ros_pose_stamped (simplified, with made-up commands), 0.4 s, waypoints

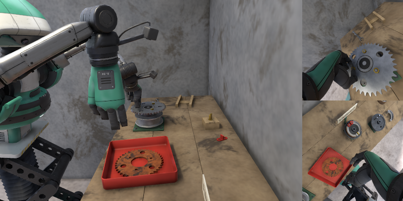R 449 -311 1059, 0 65 -76, -1 -76 -65, 39, tips 16 19 124, 24 74 125, 6 73 125, -10 40 66, -22 39 60. L 497 119 911, 0 0 -100, -14 -99 0, 2, tips 18 -33 106, 18 -58 108, 6 -43 73, -10 -40 65, -22 -39 59. Base. Camera 496 -802 1249, 6 95 -32, 99 -9 -7
right_pose: {position: {x: 0.4490, y: -0.3108, z: 1.0593}, orientation: {x: -0.939, y: 0.005, z: 0.001, w: 0.344}}
right_gripper: {position: 0.0391}
right_thumb: {thumb_x: 0.0156, thumb_y: 0.0195, thumb_z: 0.1240}
right_index: {index_x: 0.0240, index_y: 0.0736, index_z: 0.1252}
right_middle: {middle_x: 0.0062, middle_y: 0.0735, middle_z: 0.1251}
right_ring: {ring_x: -0.0101, ring_y: 0.0404, ring_z: 0.0658}
right_little: {little_x: -0.0215, little_y: 0.0390, little_z: 0.0596}
left_pose: {position: {x: 0.4968, y: 0.1187, z: 0.9106}, orientation: {x: -0.997, y: 0.072, z: -0.001, w: 0.002}}
left_gripper: {position: 0.0021}
left_thumb: {thumb_x: 0.0177, thumb_y: -0.0333, thumb_z: 0.1059}
left_index: {index_x: 0.0184, index_y: -0.0578, index_z: 0.1080}
left_middle: {middle_x: 0.0065, middle_y: -0.0431, middle_z: 0.0735}
left_ring: {ring_x: -0.0097, ring_y: -0.0401, ring_z: 0.0655}
left_little: {little_x: -0.0215, little_y: -0.0393, little_z: 0.0590}
base: {forward: 0.0000, left: 0.0000, turn_left: 0.000}

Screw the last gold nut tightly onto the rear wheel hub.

right_pose: {position: {x: 0.4492, y: -0.3106, z: 1.0589}, orientation: {x: -0.939, y: 0.005, z: 0.001, w: 0.344}}
right_gripper: {position: 0.0390}
right_thumb: {thumb_x: 0.0155, thumb_y: 0.0192, thumb_z: 0.1241}
right_index: {index_x: 0.0240, index_y: 0.0735, index_z: 0.1252}
right_middle: {middle_x: 0.0063, middle_y: 0.0734, middle_z: 0.1251}
right_ring: {ring_x: -0.0101, ring_y: 0.0402, ring_z: 0.0652}
right_little: {little_x: -0.0206, little_y: 0.0392, little_z: 0.0594}
left_pose: {position: {x: 0.4997, y: 0.1213, z: 0.9104}, orientation: {x: -0.869, y: 0.495, z: 0.002, w: 0.000}}
left_gripper: {position: 0.0000}
left_thumb: {thumb_x: 0.0183, thumb_y: -0.0390, thumb_z: 0.1035}
left_index: {index_x: 0.0199, index_y: -0.0505, index_z: 0.1040}
left_middle: {middle_x: 0.0065, middle_y: -0.0431, middle_z: 0.0683}
left_ring: {ring_x: -0.0096, ring_y: -0.0401, ring_z: 0.0611}
left_little: {little_x: -0.0209, little_y: -0.0393, little_z: 0.0546}
